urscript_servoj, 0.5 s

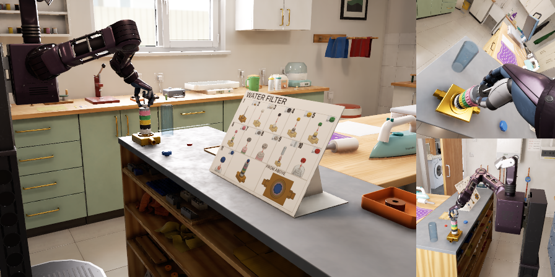R joints 115 38 -121 130 58 -72 108, 453 -95 170, -1 1 -100, 99 -13 -1, 24, tips 12 21 104, 20 57 105, 5 57 105, -8 35 47, -18 35 43. Torso joints 724. Base. Camera -121 -1652 419, 48 84 -24, 87 -50 -1
servoj([2.0118, 0.6574, -2.1173, 2.2755, 1.0050, -1.2641, 1.8771])
rq_move(180)
set_thumb([0.012, 0.021, 0.104])
set_index([0.020, 0.057, 0.105])
set_middle([0.005, 0.057, 0.105])
set_ring([-0.008, 0.035, 0.047])
set_little([-0.018, 0.035, 0.043])
set_torso([0.724])
set_base([0.000, 0.000, 0.0000])

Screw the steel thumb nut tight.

servoj([2.2020, 0.1620, -2.3819, 1.9464, 1.7090, -1.3587, 2.6878])
rq_move(227)
set_thumb([0.015, 0.037, 0.100])
set_index([0.019, 0.049, 0.103])
set_middle([0.005, 0.049, 0.102])
set_little([-0.018, 0.034, 0.043])
set_base([0.000, 0.000, 0.0002])
